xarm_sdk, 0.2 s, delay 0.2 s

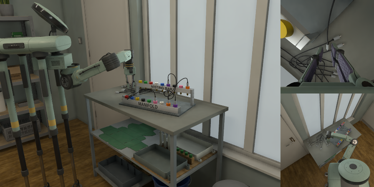R 627 180 886, 0 -1 -100, -99 -13 0, 24. Base. Camera 644 -1546 1313, 3 96 -27, 100 -4 -4
arm.set_servo_cartesian([627.0, 179.6, 886.0, -179.9, -0.5, -82.5])
arm.set_gripper_position(172)
base.move(0.0, 0.0, 0.0)

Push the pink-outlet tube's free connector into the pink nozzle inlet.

arm.set_servo_cartesian([626.6, 179.5, 867.0, -180.1, -0.2, -82.7])
base.move(-0.1, 0.1, 0.0)
